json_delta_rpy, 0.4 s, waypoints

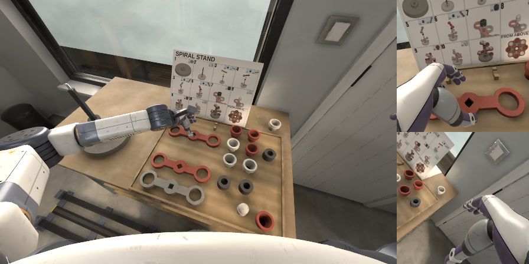R 304 -450 349, 0 0 -100, 100 0 0, 96, tips 15 -12 123, 21 106 124, 4 106 125, -13 107 122, -28 104 102. L 555 27 74, -1 -42 -91, -100 1 1, 70, tips 15 -4 124, 23 -89 126, 7 -89 125, -10 -40 66, -21 -39 59. Base. Head 0 52. Camera 125 0 592, 62 0 -79, 0 -100 0

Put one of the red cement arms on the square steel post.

{"right": {"position": {"x": 0.1, "y": -0.2, "z": -0.4}}, "left": {"position": {"x": -0.8, "y": 0.7, "z": -52.3}, "thumb": {"thumb_x": 0.0, "thumb_y": -0.2, "thumb_z": 0.0}, "middle": {"middle_x": 0.0, "middle_y": -0.5, "middle_z": -0.1}, "ring": {"ring_x": 0.0, "ring_y": 0.1, "ring_z": 0.0}, "little": {"little_x": 0.2, "little_y": 0.0, "little_z": 0.1}}, "base": {"forward": 0.1, "left": 0.1, "turn_left": 0.0}}
